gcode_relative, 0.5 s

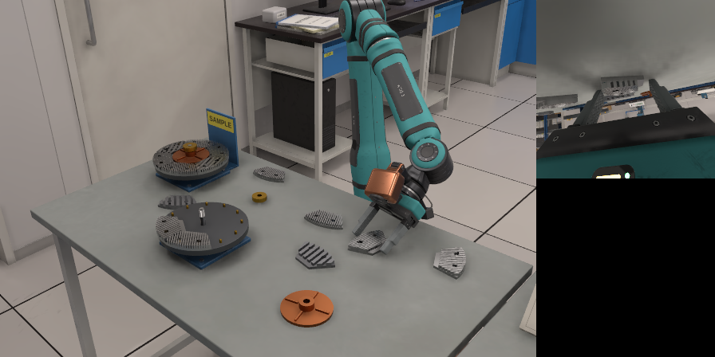R 451 168 17, 74 -28 -61, 35 94 0, 78. Camera 1467 632 753, -72 -52 -46, -57 82 -4

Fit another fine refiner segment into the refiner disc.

G91 G1 X-0.3 Y-0.5 Z-0.2 A0.0 B0.0 C0.0 S51.2
